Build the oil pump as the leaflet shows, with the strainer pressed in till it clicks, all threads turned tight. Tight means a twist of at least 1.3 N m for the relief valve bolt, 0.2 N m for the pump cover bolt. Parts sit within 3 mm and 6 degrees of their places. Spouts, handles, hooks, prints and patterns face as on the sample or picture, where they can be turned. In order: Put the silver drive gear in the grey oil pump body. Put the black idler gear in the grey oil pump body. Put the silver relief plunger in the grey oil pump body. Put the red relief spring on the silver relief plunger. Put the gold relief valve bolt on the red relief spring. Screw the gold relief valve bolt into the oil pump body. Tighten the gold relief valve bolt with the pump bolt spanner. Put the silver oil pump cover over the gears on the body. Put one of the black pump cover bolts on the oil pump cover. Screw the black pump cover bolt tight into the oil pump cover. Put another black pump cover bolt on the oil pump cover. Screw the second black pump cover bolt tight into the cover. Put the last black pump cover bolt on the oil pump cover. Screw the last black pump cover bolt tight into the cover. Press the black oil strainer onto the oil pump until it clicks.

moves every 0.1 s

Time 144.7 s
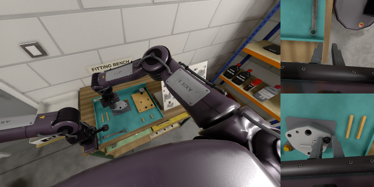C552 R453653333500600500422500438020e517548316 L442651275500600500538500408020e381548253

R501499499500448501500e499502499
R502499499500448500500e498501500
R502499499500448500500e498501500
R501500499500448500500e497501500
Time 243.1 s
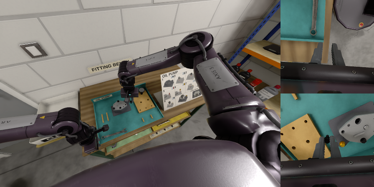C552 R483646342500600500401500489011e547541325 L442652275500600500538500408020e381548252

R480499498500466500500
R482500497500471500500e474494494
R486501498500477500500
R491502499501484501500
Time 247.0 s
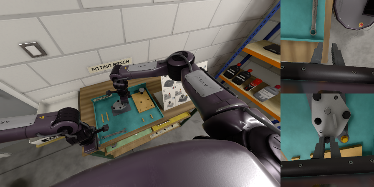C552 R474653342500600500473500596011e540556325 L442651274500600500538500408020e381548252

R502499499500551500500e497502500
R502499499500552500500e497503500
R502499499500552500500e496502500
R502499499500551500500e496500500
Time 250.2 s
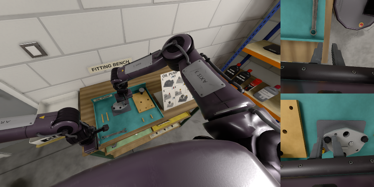C552 R474653342500600500417500444020e534541323 L442651275500600500538500408020e381548252

R501499499500448500500e499503500
R501499500500448501500e499502500
R502499500500448500500e500500500
R502499499500448500500e499502500
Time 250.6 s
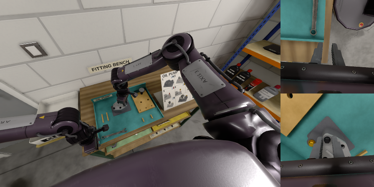C552 R474653342500600500483500401020e534541323 L442651275500600500538500408020e381548252

R501499499500448500500e499502500
R501499500500448500500e499501500
R501500499500448500500e497500499
R501500499500448500500
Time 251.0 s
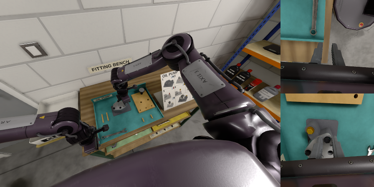C552 R474653342500600500559500420020e533541323 L442651275500600500538500408020e381548252

R501499499500451500500
R501498499500470500500
R501499499500490501500
hold
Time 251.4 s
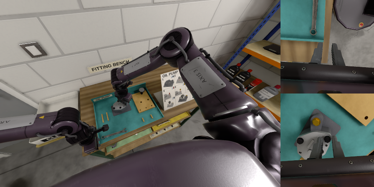C552 R474653342500600500590500456020e531537322 L442651275500600500538500408020e381548253

R502500500500500500480
hold
hold
hold
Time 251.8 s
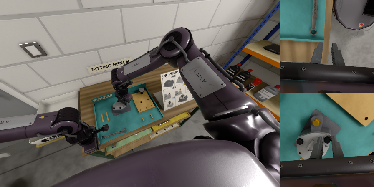C552 R474653342500600500590500456013e531537321 L442651275500600500538500408020e381548252

hold
hold
R501499499500504500500
R501499499500523500500
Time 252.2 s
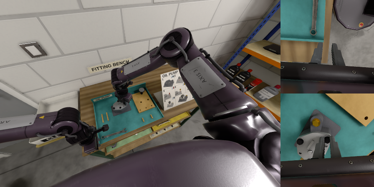C552 R474653342500600500589500455011e531538321 L442651275500600500538500408020e381548252

R501499499500542500500
R501499499500550500500
R501499499500552500500
R501499499500552500500
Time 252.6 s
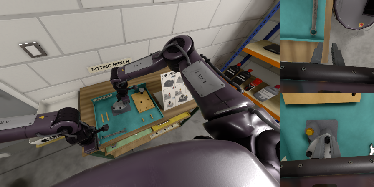C552 R474653342500600500536500407011e535544323 L442651274500600500538500408020e381548252

R501499499500552500500
R501499499500552500500
R501499499500552500500
R501499499500552500500
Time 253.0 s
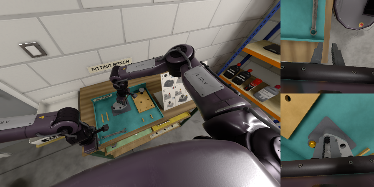C552 R474653342500600500457500410011e538551325 L442651274500600500538500408020e381548252

R501499499500552500500
R501499499500552500500
R501499499500552500500e501507499
R501499499500552500500e499501499
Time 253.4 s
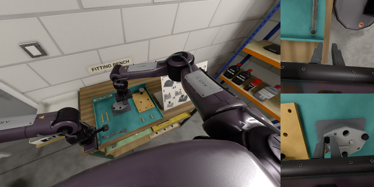C552 R474653342500600500409500459011e540556325 L442651274500600500538500408020e381548252

R501499499500552500500e496500500
R502499499500552500500e498501500
R502499499500551500500e497499500
R502499499500552500500e497500500
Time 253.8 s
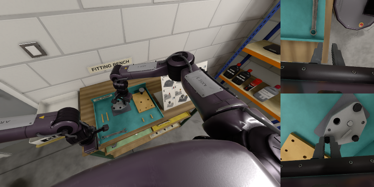C552 R474653342500600500411500546011e540556325 L442651275500600500538500408020e381548252

R502499499500552500500e497502500
R502499499500552500500e496500500
R502499499500552500500
R502499499500552500500e497503500
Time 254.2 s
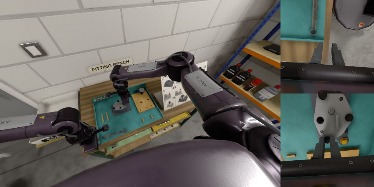C552 R474653342500600500462500593011e541557325 L442651274500600500538500408020e381548252

R502499499499552500500e496500500
R502499499500552500500e496500500
R502499499500552500500e496500500
R502499499499552500500e499501499
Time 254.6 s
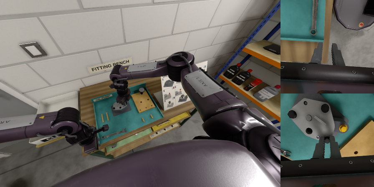C552 R474653342500600500549500587011e540557325 L442651275500600500538500408020e381548252

R502499499500549500510e500502499
R502499499500530500509
hold
hold
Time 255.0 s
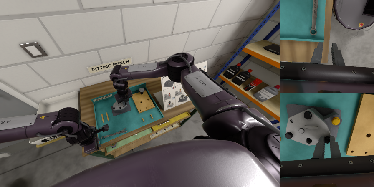C552 R474653342500600500583500555011e541557325 L442652274500600500538500408020e381548252

R502499499500500500500
hold
hold
hold
hold
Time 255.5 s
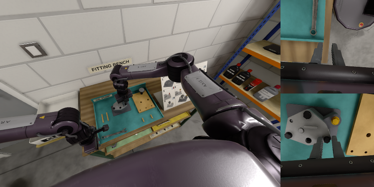C552 R474653342500600500583500555020e541557325 L442651275500600500538500408020e381548252

R501499499500478500500
R501499499500455500500
R501499499500448500500e493484498
R501499499500448501500
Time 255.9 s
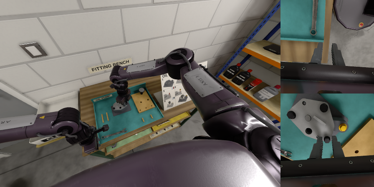C552 R474654342500600500533500594020e539553325 L442652275500600500538500408020e381548252

R501499499500448501500
R501499499500448500500
R501499499500448500500e490486497
R501499499500448500500
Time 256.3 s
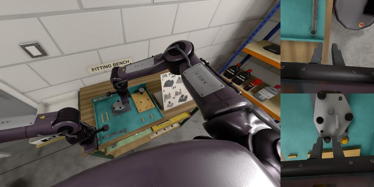C552 R474654342500600499464500593020e536547324 L442652275500600500538500408020e381548252

R501499499500448500500
R501499499500448501500
R502499500500449501500e496493498
R502499500501449500500e497500499
